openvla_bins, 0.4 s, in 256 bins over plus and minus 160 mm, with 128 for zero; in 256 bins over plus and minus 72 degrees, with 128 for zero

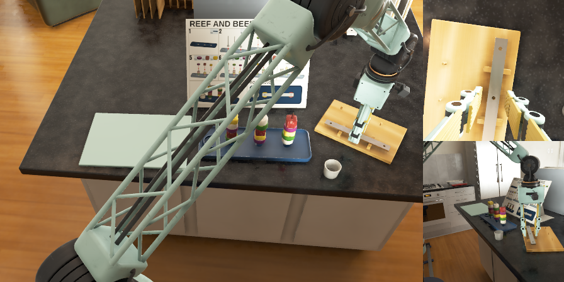R 472 -32 1299, 1 65 76, -56 63 -54, 45. Camera 1018, -1 -65 -76

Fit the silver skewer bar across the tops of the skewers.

128 128 128 128 128 128 0
